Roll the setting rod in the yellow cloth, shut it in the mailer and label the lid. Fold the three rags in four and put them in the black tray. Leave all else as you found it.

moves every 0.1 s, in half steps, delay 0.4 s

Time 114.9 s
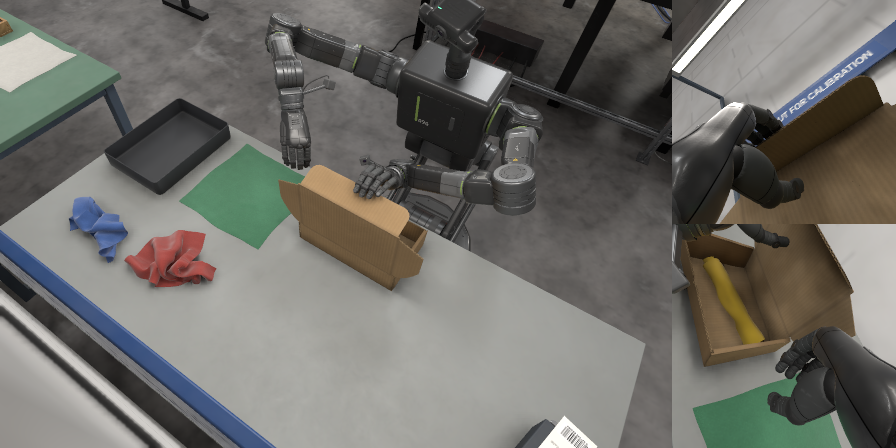C553 R483720467500600500518500402025t515527624i521567625m504567625r487567621l472569609e466687566 L519702418445510417506599508051t515485624i521419625m504420625r487420621l472414609e608692419

L504494502
L504494502
hold
L504494502
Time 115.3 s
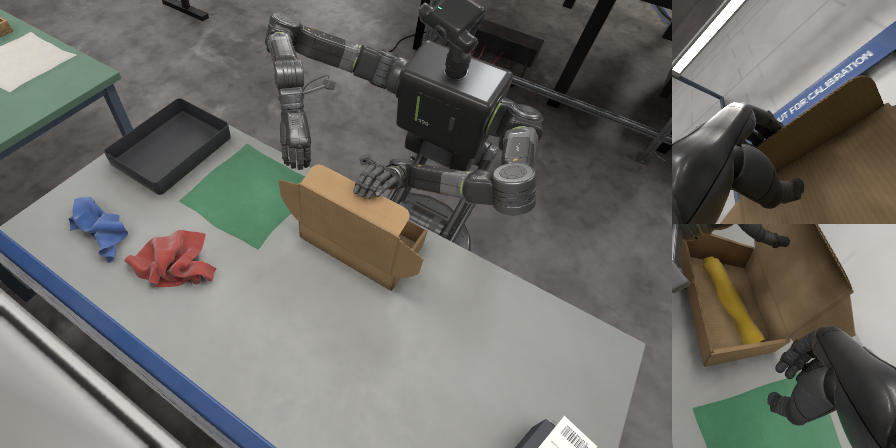C553 R483720467500600500518500402025t515527624i521567625m504567625r487567621l472569609e466687566 L519702418445510417506599508051t515486624i521420625m504420625r487420622l473417609e608692419

hold
hold
hold
L510498512
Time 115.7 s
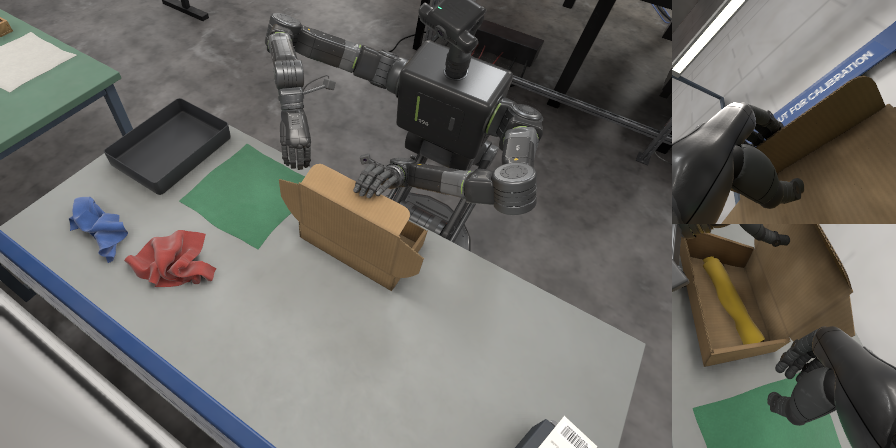C553 R483720467500600500518500402025t515527624i521567625m504567625r487567621l472569609e466687566 L519702418445510417506599508050t515486624i521420625m504420625r487420622l473418609e608692419

L521498525e500512497
L532498538e507532489
L539498543502502499500e512542487
L543496539507506496500e524538485
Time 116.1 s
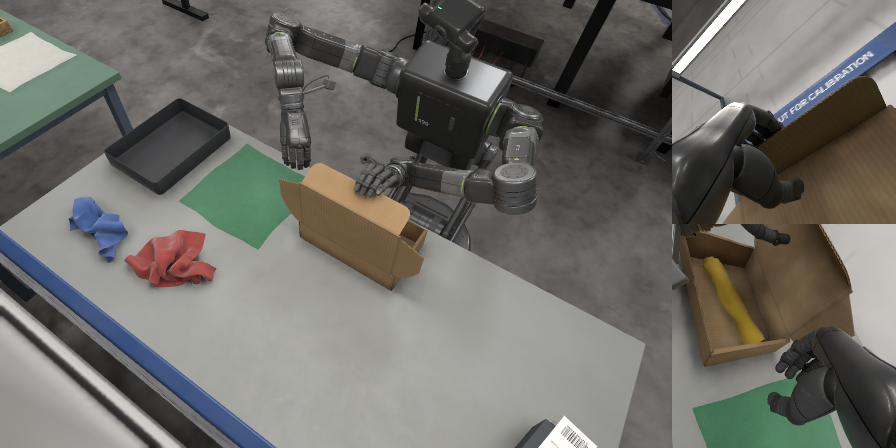C553 R483720467500600500518500402025t515527624i521567625m504567625r487567621l472569609e466687566 L520701418445510417506599508050t515486624i521420625m504421625r487420622l473418609e608692419

L543490532514508491500r500500499e536526483
L545488522518512485500
L548480517520514483500
L552476509520514483500
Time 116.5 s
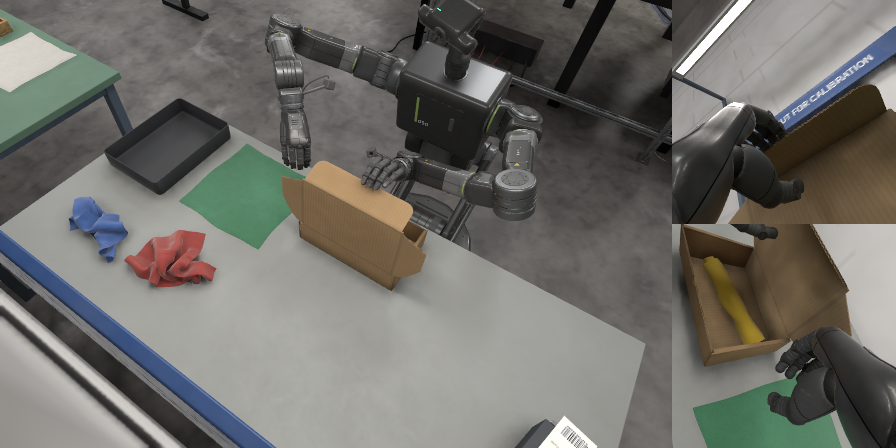C553 R483720467500600500518500402025t515527624i521567625m504567625r487567621l472569609e466688565 L525701425445511418506599509050t515486624i521420625m504420625r487420622l473418609e610697417

L552476503520514483500
L546478498518512487500
L534482497514508491500
L519490497508504494500e533488501
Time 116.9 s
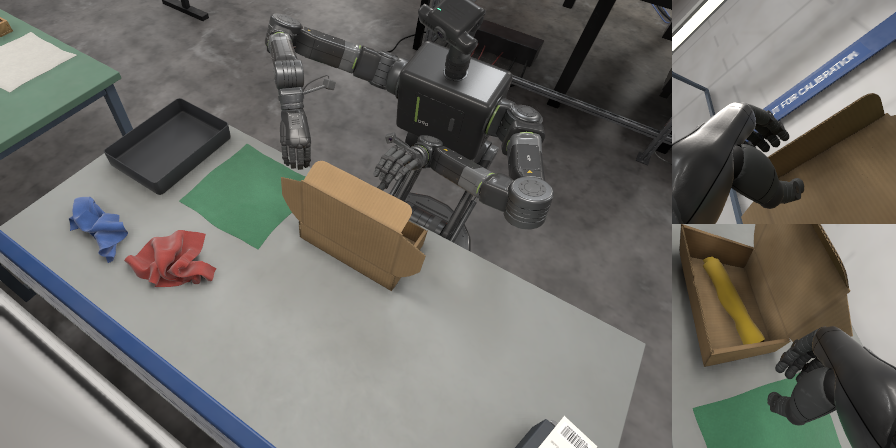C553 R483720467500600500518500402025t515527624i521567625m504567625r487567621l472569609e466688565 L533699431440526424517597520050t515486624i521420625m504421625r487420621l473418609e619699414

Le514490501
L501498502
hold
Lt505511500i500492500m500491500r500492500l502501501
